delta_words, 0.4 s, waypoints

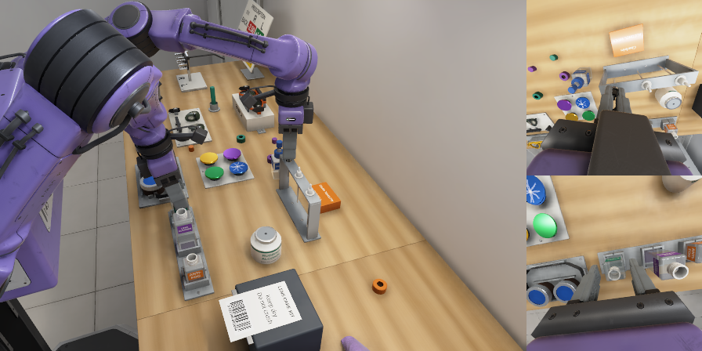R -189 545 637, 18 98 5, 32 0 -95, 53. L 51 492 720, 0 100 0, -5 0 -100, 10. Base. Camera 626, -1 61 79, 100 1 0

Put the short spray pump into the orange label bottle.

R right 24 up 58 near 45 tipleft 2 L left 5 up 60 near 7 close 3 B500500500
